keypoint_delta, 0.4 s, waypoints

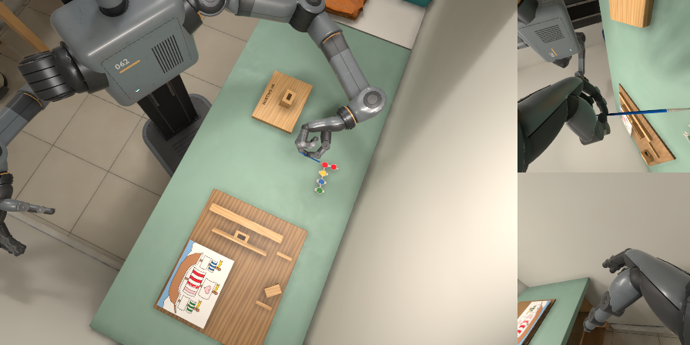R -575 743 43, 74 49 -46, -53 1 -85, 96, tips 17 -13 122, 29 106 124, 6 107 125, -18 107 121. L 143 756 250, -34 41 -85, 92 -3 -38, 0, tips 17 -38 107, 24 -50 109, 6 -44 69, -13 -41 61. Camera 1654, 1 97 26, 100 -1 0

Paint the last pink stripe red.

R500500500 L504509499504500499496501502t501497499i500504497m500500500r500500500
